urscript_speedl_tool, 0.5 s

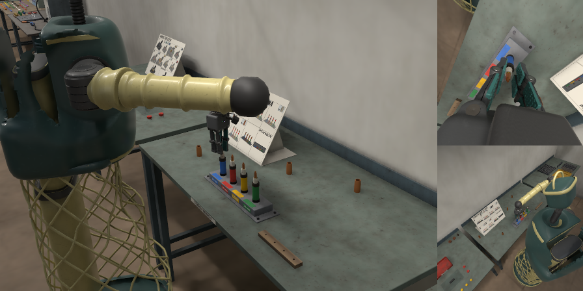R -38 803 1679, 0 100 0, 64 0 77, 21. Base. Camera 957, -2 43 90, 100 5 0

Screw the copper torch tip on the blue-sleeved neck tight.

speedl(in_tool([-0.008, -0.019, 0.000, 0.00, -0.01, -1.76]), a=5)
rq_move(206)
set_base([0.000, 0.000, 0.000])
